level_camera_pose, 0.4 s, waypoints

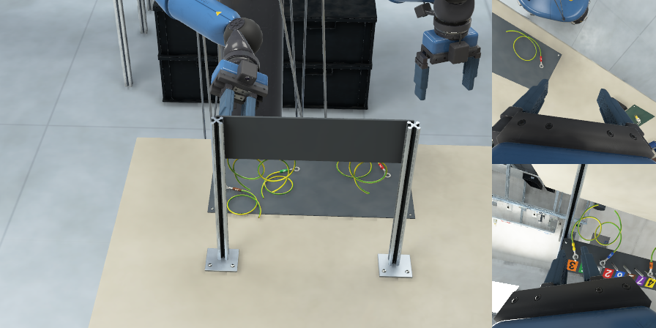R -31 881 1134, -6 18 -98, 90 43 3, 29. L 380 953 1340, 3 100 -6, 96 -1 29, 94. Camera 1935, -1 65 76, 100 2 0
R492720534494518402590543503029 L595738585503600494596499529094

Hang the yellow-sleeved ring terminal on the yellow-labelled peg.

R492721523494517402591542502014
